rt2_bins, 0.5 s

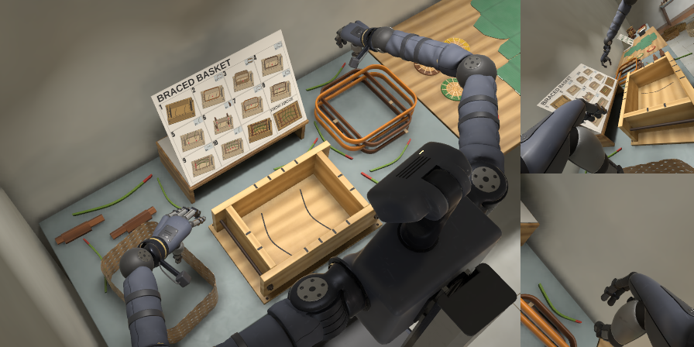R 730 -462 953, 22 -23 -95, 97 15 18, 34, tips 15 23 124, 24 72 125, 7 71 125, -10 40 66, -21 39 60. L 439 315 1025, 13 -28 -95, -40 86 -31, 96, tips 15 12 123, 21 -106 124, 4 -106 125, -13 -107 122, -28 -104 102. Base. Camera -187 555 2410, 42 -30 -86, -59 -81 0

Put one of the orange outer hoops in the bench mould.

0 101 142 95 171 167 103 165 128 128 128 128 128 128 128 128 128 128 128 128 128 128 128 128 128 128 128 128 128 0 128 128 128 128 128 128 128 128 128 128 128 128 128 128 128 128 128 128
